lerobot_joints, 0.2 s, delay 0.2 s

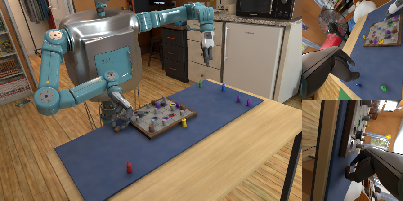R joints 62 33 -88 128 -10 -109 30, 474 -175 809, 40 -69 -60, 86 50 0, 15, tips 15 25 125, 15 68 125, 6 44 74. L joints 114 78 -97 115 93 -56 1, 502 310 948, 1 0 -100, -81 59 0, 14, tips 15 -26 124, 16 -68 126, 6 -43 74. Torso joints 213. Base. Camera 1234 -482 1341, -74 47 -48, 58 81 -11
{"right_j1.pos": 62.2, "right_j2.pos": 33.1, "right_j3.pos": -88.4, "right_j4.pos": 127.7, "right_j5.pos": -9.9, "right_j6.pos": -108.7, "right_j7.pos": 30.4, "right_grip.pos": 16, "right_thumb_x.pos": 15.1, "right_thumb_y.pos": 25.4, "right_thumb_z.pos": 124.6, "right_index_x.pos": 15.4, "right_index_y.pos": 68.0, "right_index_z.pos": 125.2, "right_middle_x.pos": 6.0, "right_middle_y.pos": 43.8, "right_middle_z.pos": 74.3, "left_j1.pos": 113.9, "left_j2.pos": 77.8, "left_j3.pos": -96.7, "left_j4.pos": 115.1, "left_j5.pos": 93.2, "left_j6.pos": -55.9, "left_j7.pos": 1.3, "left_grip.pos": 15, "left_thumb_x.pos": 14.9, "left_thumb_y.pos": -26.2, "left_thumb_z.pos": 124.2, "left_index_x.pos": 15.5, "left_index_y.pos": -67.7, "left_index_z.pos": 125.8, "left_middle_x.pos": 6.1, "left_middle_y.pos": -43.4, "left_middle_z.pos": 74.1, "t1.pos": 212.7, "forward.pos": 0.0, "left.pos": 0.0, "turn_left.pos": 0.0}

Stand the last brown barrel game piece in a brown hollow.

{"right_j1.pos": 61.7, "right_j2.pos": 34.1, "right_j3.pos": -88.7, "right_j4.pos": 126.8, "right_j5.pos": -10.4, "right_j6.pos": -106.8, "right_j7.pos": 30.9, "right_grip.pos": 16, "right_thumb_x.pos": 15.1, "right_thumb_y.pos": 25.5, "right_thumb_z.pos": 124.6, "right_index_x.pos": 15.3, "right_index_y.pos": 69.1, "right_index_z.pos": 125.4, "right_middle_x.pos": 5.8, "right_middle_y.pos": 43.9, "right_middle_z.pos": 73.8, "left_j1.pos": 113.9, "left_j2.pos": 77.8, "left_j3.pos": -96.7, "left_j4.pos": 115.1, "left_j5.pos": 93.2, "left_j6.pos": -55.9, "left_j7.pos": 1.3, "left_grip.pos": 15, "left_thumb_x.pos": 14.9, "left_thumb_y.pos": -26.4, "left_thumb_z.pos": 124.2, "left_index_x.pos": 15.4, "left_index_y.pos": -67.5, "left_index_z.pos": 125.8, "left_middle_x.pos": 5.7, "left_middle_y.pos": -43.6, "left_middle_z.pos": 73.5, "t1.pos": 212.7, "forward.pos": 0.0, "left.pos": 0.0, "turn_left.pos": 0.0}
